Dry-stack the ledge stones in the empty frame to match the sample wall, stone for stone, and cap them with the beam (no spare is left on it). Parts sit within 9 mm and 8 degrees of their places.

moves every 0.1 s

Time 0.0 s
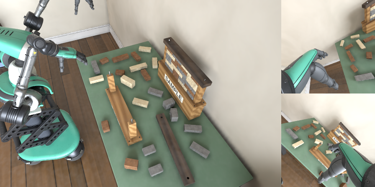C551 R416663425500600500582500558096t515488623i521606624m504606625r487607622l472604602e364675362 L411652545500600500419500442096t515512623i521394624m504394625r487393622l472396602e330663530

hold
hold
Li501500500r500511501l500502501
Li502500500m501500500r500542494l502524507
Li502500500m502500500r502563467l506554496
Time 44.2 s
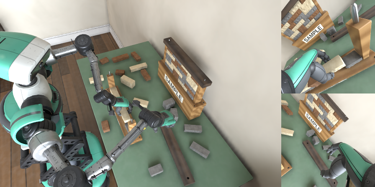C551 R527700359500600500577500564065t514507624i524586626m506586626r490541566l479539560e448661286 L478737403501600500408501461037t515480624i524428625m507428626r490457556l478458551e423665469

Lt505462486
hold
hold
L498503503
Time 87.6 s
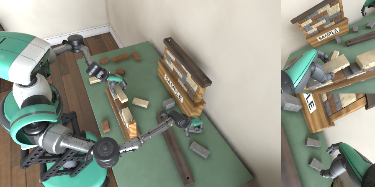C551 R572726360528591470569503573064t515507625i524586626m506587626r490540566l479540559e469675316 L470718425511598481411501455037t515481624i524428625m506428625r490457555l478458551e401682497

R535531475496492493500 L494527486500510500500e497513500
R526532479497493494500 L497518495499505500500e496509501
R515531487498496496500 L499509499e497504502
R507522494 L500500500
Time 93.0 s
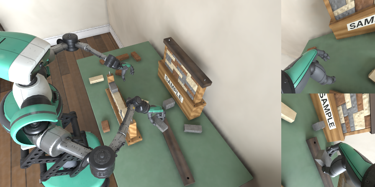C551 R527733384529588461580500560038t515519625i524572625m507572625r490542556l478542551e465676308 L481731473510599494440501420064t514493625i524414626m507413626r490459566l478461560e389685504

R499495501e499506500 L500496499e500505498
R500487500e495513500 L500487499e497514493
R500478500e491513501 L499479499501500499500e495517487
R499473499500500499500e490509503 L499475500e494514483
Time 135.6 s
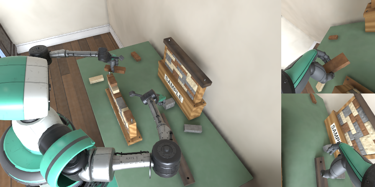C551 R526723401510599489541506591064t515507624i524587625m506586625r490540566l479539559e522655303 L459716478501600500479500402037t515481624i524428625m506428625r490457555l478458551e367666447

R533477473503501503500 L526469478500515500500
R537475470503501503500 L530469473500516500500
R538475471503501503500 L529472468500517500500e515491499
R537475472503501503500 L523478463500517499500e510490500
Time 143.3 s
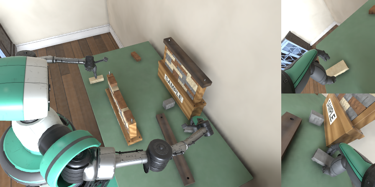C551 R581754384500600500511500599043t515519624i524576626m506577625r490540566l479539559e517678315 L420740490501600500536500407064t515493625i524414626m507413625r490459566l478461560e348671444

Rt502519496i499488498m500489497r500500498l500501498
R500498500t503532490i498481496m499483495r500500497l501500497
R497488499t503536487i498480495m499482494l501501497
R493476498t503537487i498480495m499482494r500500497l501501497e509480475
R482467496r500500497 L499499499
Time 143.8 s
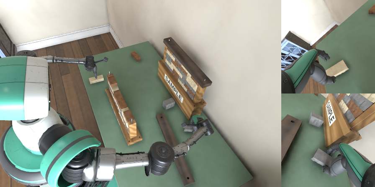C551 R580750384500600500511500599038t515521624i524574625m506574625r490541562l479540556e519675310 L420740490501600500536500407064t515493625i524414626m507413625r490459566l478461560e348671444

R471463494l500500498
R462464494r500500497l500500498
R458466496
R455469499500502501500t504537486r500501497l500501498
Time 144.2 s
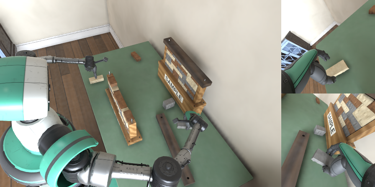C551 R566736381501600500511500599038t514521624i524573625m506574625r491540559l479540553e521663291 L420740490501600500536500407064t515493625i524414626m507413625r490459566l478461560e348671444

R454470502500504501500
R454470505500508501500
R454471507500512501500r499501499l500501499e496485484
R454472510500514501500
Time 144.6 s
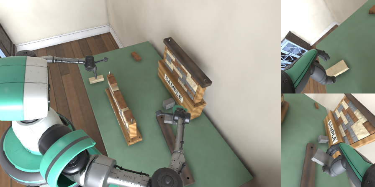C551 R546724383501600500523500597038t514521624i524574625m506574625r490542557l479541552e519657280 L420740490501600500536500407064t515493625i524414626m507413625r490459566l478461560e348671444

R454473513500514501500
R455474516500514501500i497479495r500501499
R456475518500515501500
R456477519500515501500e505488524
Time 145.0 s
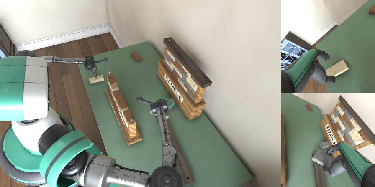C551 R527713389500600500543500590038t514521624i523574626m506574625r490543556l478542551e520653283 L420740490501600500536500407064t515493625i524414626m507413625r490459566l478461560e348671444

R456477521500515500500
R456479522500515500500
R456480523500515501500
R456482525500515501500e499483550
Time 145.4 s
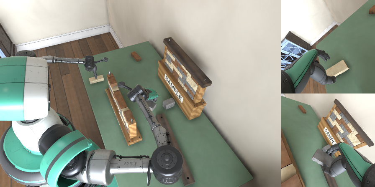C551 R508704398500600500562500578038t514521624i523574626m505574625r490543556l478542551e521648298 L420740490501600500536500407064t515493625i524414626m507413625r490459566l478461560e348671444

R456484526500515500500e494483556
R456488527500515500500e490486559
R456491528500515501500e483490559
R457496529500515501500e477491560
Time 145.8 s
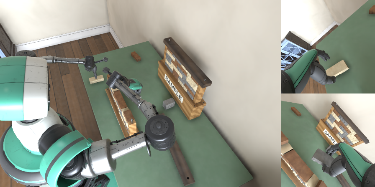C551 R489699410500600500578500562038t514521624i523574626m505574625r490543556l478542551e517642323 L420740490501600500536500407064t515493625i524414626m507413625r490459566l478461560e348671444

R458501530499514500500
R460510529500514500500
R463520526500515500500
R474524518500511500500
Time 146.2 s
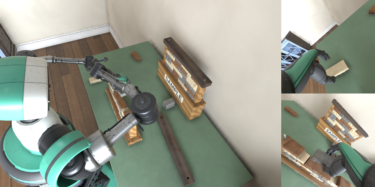C551 R472703422500600499590500544038t514521624i523574626m505574625r490543556l478542551e504643347 L420740490501600500536500407064t515493625i524414626m507413625r490459566l478461560e348671444

R486522510501507500500e484509520
R495514504501503500500
hold
hold
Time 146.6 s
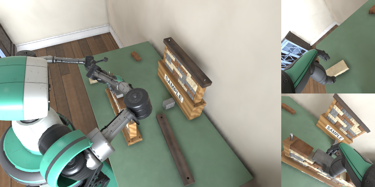C551 R468710425501600499593500538038t514521624i523574626m505574625r490543556l478542551e499646352 L420740490501600500535500407064t515493625i524414626m507413625r490459566l478461560e348671444

hold
R499503502501500501500 L500509500t500499500i500501500m500502500
R498508504502500501500 L500518499t500496500i500504500m500505500
R498510504502500501500 L500524498499500501500
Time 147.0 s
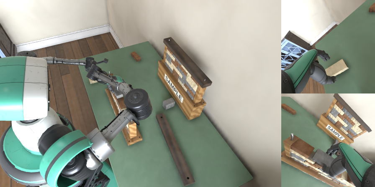C551 R468711426500600500593500538038t514521624i523574626m505574625r490543556l478542551e499647353 L420742490501600500536500407063t515492625i524414626m507415626r490459566l478461560e348672444

R498508504 L500524499t500496500i500504500m500505500
R498506503501500501500 L500521499t500496500i500505500m500505500
R499503502 L499515500t500496500m500505500
L500509499t500496500i500505500m500506500
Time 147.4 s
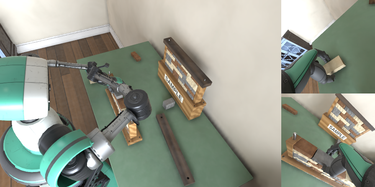C551 R467715428498600502593501538038t514521624i523574626m505574625r490543556l478542551e499649354 L420753490500600499536499407050t515487625i524421626m507422626r490459566l478461560e351676443

R500499500 L500504500t500496500i500505500m500506500
Lt500496500i500506500m500506500
Lt500496500i500506500m499500500
Lt499500500i500506500
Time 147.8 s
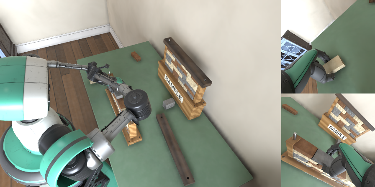C551 R467715428498600502593501538038t514521624i523574626m505574625r490543556l478542551e499649354 L420754490500600499536499407042t515484625i524427626m507427626r490459566l478461560e351676443

L500499499t500492499i499504499m500505499
R499500500t502528491i499484496m500486496 Lt502477495i498510497m500513496r500500498l501499498
Rt501510498i500494499m500495499 Lt503464489i498517495m500518494r500500497
R500500500t500499500i500501500m500501500 L500497500t504461487i498519495m499518493l501499497e500496501
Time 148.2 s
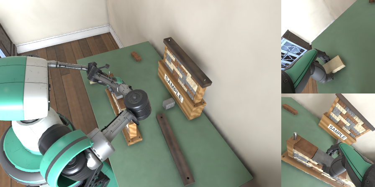C551 R467715428498600502593501538039t514521624i523574626m506574625r490543556l478542551e499650354 L420754490500600499536499407038t515482624i523428625m506428625r490459564l479460558e351676443

Rt500499500m500501500 L501486500t504461486i498520494m499520492r500500497e498492502
R500497499t500499500i499502500m500502500 L504472500501503500500r500500497l501500498e495488502
R500489499t500499500i500503500m500502500 L509459497500509500500m499520493l500500498
R501481498t500494500i500506500m500505500r500499501l500499501 L515450495500514500500r500500497l500500498
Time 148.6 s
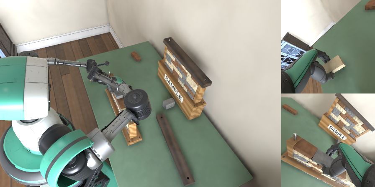C551 R467714428498600502593501538044t514518624i523577626m506577625r490543556l478542551e499649353 L422744489500600500530500405037t515481624i524428625m506428625r490460561l479460555e349672444

R507476494t501488500i500510500m500511500r500497503l500500503 L521448494500517500500
R516475488t501486500i500513500m500515500r500498506l500498505 L525449492500519500500r500499497l500499498
R529482480500501500500t501489500l500499503e520487474 L529452489500519500500
R539491472499502500500i501505500m501505500r500500503l501498504 L532454487500518499500
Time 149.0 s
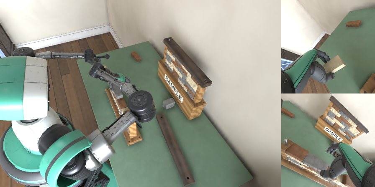C551 R474704424499600503593500537072t515504624i523590626m506591625r490540561l478540555e504644347 L432722486500600500504500400037t516481624i523428625m506428626r490459558l478459553e348666445

R544500468499502500500t500498500m501500500r500500502 L533456483500518499500r500499498l500499498e511486504
R544505467r500500502l501499503 L532458479500519500500
R542509466499501500500m500499500r500500502 L532462474500519500500
R541511466499502499500r500500502e519503455 L531465470500518500500
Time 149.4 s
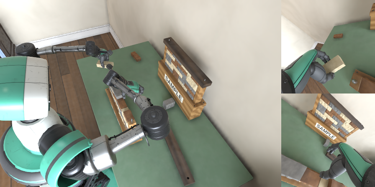C551 R493706409498600502594501535075t515502624i524591626m507592625r490540564l479539559e515645328 L446705477500600500476500403037t516481624i523428625m506428626r490458556l478458551e354661446

R540513466r500500502l500500501e514503457 L530471464500519500500
R539515466499502500500e512505455 L528476458500519499500
R539516465 L526482454499519499500
R539517465500502499500 L524486451499519500500
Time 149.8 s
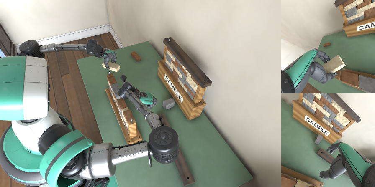C551 R510712395499600501594501533075t515502624i524591626m506591625r490540566l479539560e521647309 L458694460500600500450500414037t516481624i523428625m506428626r490458556l478458551e360658447

R538518465 L521493448500519500500
R537519465499501500500 L519497448500518500500e516498501
R536519465499501500500e497508460 L518501448499518500500e518499500
R536520465499502499500e494507462 L517504447499519500500e518502500
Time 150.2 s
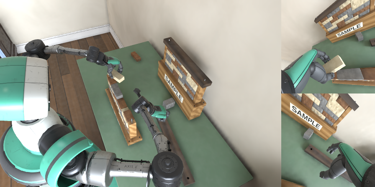C551 R526721380499600500595501531075t515502624i524591626m506591625r490540566l479539560e521652290 L467693438499600500428500431037t516481624i523428625m506428626r490458556l478458551e368658448

R536519465500502499500e493508464 L516505447500519499500e520503498
R535522464500502500500 L515509447500518499500e524504497
R533524466500502500500 L515512449500516500500e526506496
R530527469 L514517453499514500500t502462486m500520492r500499500e526508495
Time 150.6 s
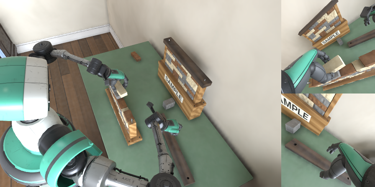C551 R541731365499600500596501529075t515502624i524591626m506591625r490540566l479539560e517656275 L474697415500600501412500452037t516481624i523428625m506428626r490458556l478458551e378660446

R522527478499501499500 L510521466499508500500
R512524487 L505522480
R504513495 L502513492
L500504499500500499500
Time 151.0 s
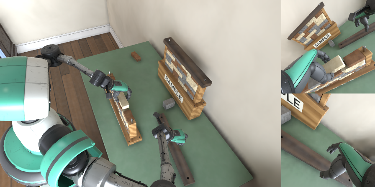C551 R548740358499600499596501528075t515502624i524591626m506591625r490540566l479539560e516659272 L477706405500600500409500459037t515481624i524428625m507428625r490457556l478458551e385663445

hold
hold
L500500499500500501500
L500503499501499502500
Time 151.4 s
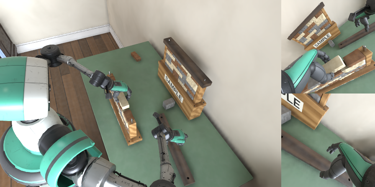C551 R548740358500600499596500528075t515502624i524591626m506591625r490540566l479539560e516659272 L477706405500600500409500459037t515481624i524428625m507428625r490457556l478458551e385664445

R500500500 L500508499501499502500
L500512499
L499514500t504462487
L499513500
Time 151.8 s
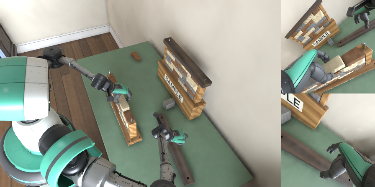C551 R548740358500600499596500528075t515502624i524591626m506591625r490540566l479539560e516659272 L477711405498600501409499458037t515481624i524428625m507428625r490457556l478458551e386666444

L499510500
L500505500
L500501500
L500500500
